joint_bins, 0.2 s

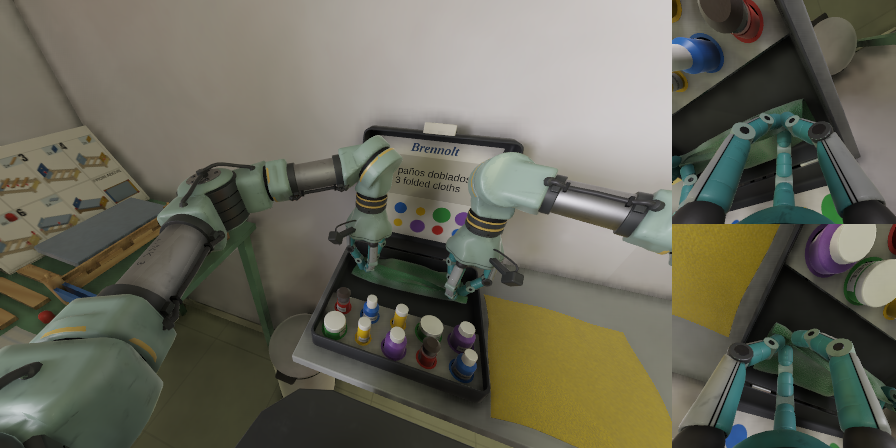R joints 100 22 -97 88 136 -107 9, 521 -87 55, -6 0 -100, 0 100 0, 8, tips 0 -7 147, 16 9 147, -7 7 148. L joints 90 25 -81 90 -131 124 111, 522 112 56, -6 0 -100, 0 100 0, 1, tips 0 3 148, 3 -8 148, -13 -7 145. Torso joints 245. Base. Head 20 36. Camera 109 30 476, 76 28 -59, 34 -94 0

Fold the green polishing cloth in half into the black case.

126 129 128 132 129 128 130 7 128 128 128 128 128 128 128 128 128 126 128 127 131 128 130 130 0 128 128 128 128 128 128 128 128 128 128 128 128 128 128 128
